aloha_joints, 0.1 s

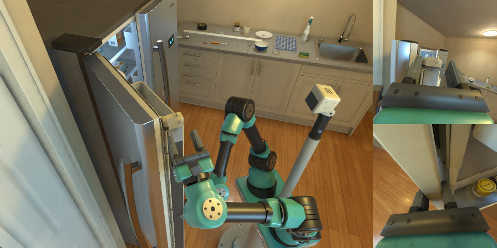R joints -33 27 127 -133 47 138, 583 63 1148, 92 9 -37, 10 -100 0, 30. L joints -12 24 54 -85 -72 -82, 593 147 1697, 9 -88 47, -99 -10 0, 53. Camera 702 591 2176, -19 -71 -68, -97 26 0
[-0.205, 0.421, 0.936, -1.487, -1.251, -1.424, 0.57, -0.577, 0.469, 2.209, -2.323, 0.827, 2.404, 0.32]

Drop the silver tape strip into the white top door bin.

[-0.223, 0.425, 0.940, -1.488, -1.234, -1.434, 0.57, -0.579, 0.469, 2.209, -2.319, 0.830, 2.403, 0.00]
